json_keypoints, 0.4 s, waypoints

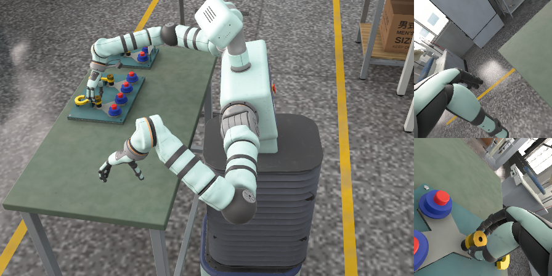R 651 -233 863, 0 0 -100, 44 90 0, 25, tips 13 19 104, 18 57 105, 3 57 105. L 392 427 1088, 0 0 -100, -100 0 0, 81, tips 13 10 103, 18 -89 104, 3 -89 105. Base. Camera 100 1316 2022, 5 -75 -66, -100 -4 -2
{"right": {"points": [650.6, -233.7, 983.0, 640.9, -253.8, 862.9, 660.8, -213.1, 863.0], "thumb": [13.0, 19.1, 104.4], "index": [18.1, 57.4, 105.4], "middle": [3.3, 56.6, 105.5]}, "left": {"points": [392.6, 427.0, 1207.9, 342.1, 427.1, 1088.0, 442.7, 426.9, 1087.8], "thumb": [12.7, 10.3, 103.3], "index": [17.8, -89.0, 104.3], "middle": [3.5, -89.5, 105.3]}, "base": [0.0, 0.0, 0.000]}

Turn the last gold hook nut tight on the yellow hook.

{"right": {"points": [650.2, -233.2, 982.8, 644.8, -245.8, 862.7, 656.5, -220.7, 862.8], "thumb": [13.9, 35.7, 100.4], "index": [16.9, 47.1, 102.7], "middle": [3.2, 50.7, 104.0]}, "left": {"points": [392.3, 427.6, 1207.7, 341.8, 427.6, 1087.8, 442.4, 427.5, 1087.6]}, "base": [0.0, 0.0, 0.001]}
